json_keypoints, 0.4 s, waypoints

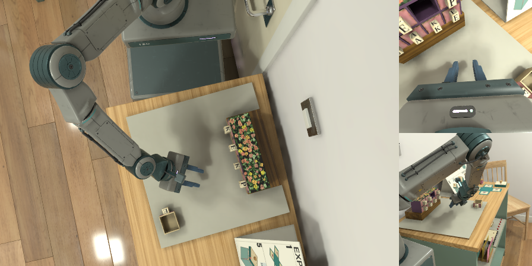R 600 60 853, 25 67 -70, 93 -36 0, 34. Camera 559 80 2214, -7 0 -100, 9 100 -1
{"arm": {"points": [569.4, -20.5, 937.4, 574.8, 69.3, 853.5, 624.8, 50.0, 853.3]}}

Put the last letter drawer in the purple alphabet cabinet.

{"arm": {"points": [555.5, -63.9, 935.6, 609.5, 15.4, 858.8, 643.8, -25.8, 859.0]}}
